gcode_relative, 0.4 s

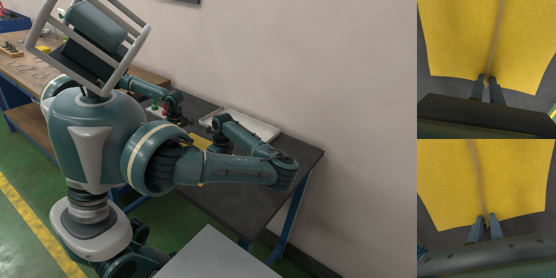R 392 -145 14, 0 -1 -100, 100 -1 0, 15. L 396 106 14, 0 0 -100, -100 3 0, 14. Base. Camera -273 -616 710, 64 51 -57, 65 -76 4

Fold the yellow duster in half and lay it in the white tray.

T1 G91 G1 X0.3 Y0.0 Z7.8 A0.3 B-0.1 C0.0 S2.9
T2 G91 G1 X0.1 Y0.0 Z7.7 A0.0 B0.0 C-0.1 S5.7
